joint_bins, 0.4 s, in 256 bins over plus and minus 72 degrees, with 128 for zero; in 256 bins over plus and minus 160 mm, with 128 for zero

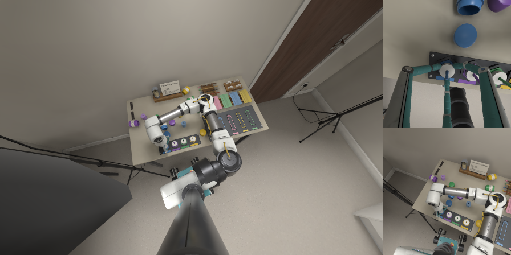R joints 79 17 -89 112 -103 92 35, 338 66 37, 0 0 -100, -51 -86 0, 34, tips 0 -23 199, 21 11 199, -20 12 199. Torso joints 377. Camera 49 -28 1016, 33 -15 -93, -42 -91 0

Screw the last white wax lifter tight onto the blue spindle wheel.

121 128 135 128 123 135 217 28 128 129 128 127 128 128 130 127 127 128
